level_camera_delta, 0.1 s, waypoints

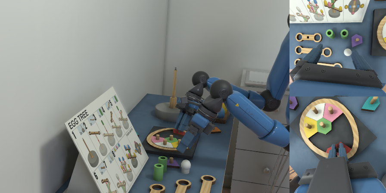R 179 639 1724, -37 86 -34, -68 0 74, 12. L 166 573 1369, -47 88 -4, 34 23 91, 94. Base. Camera 686, 1 28 96, 100 -5 0

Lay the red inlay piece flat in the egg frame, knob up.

R500500499500499500516 L500499500501501500500 B500501500
